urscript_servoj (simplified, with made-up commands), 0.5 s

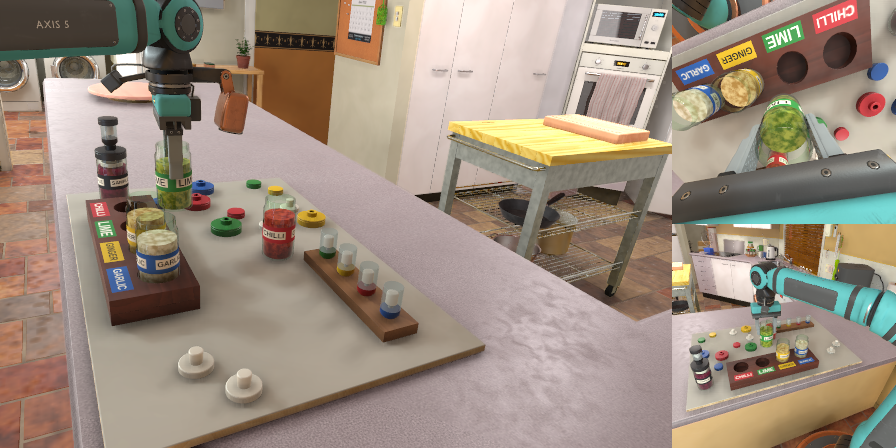R joints -34 -12 100 -1 92 35, 453 262 169, 1 -1 -100, 3 100 -1, 57. Camera 345 -563 432, 42 82 -40, 90 -42 9
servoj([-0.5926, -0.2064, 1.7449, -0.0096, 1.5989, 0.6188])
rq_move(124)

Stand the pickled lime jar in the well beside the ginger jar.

servoj([-0.7231, -0.2548, 1.8439, -0.0056, 1.5498, 0.9442])
rq_move(147)
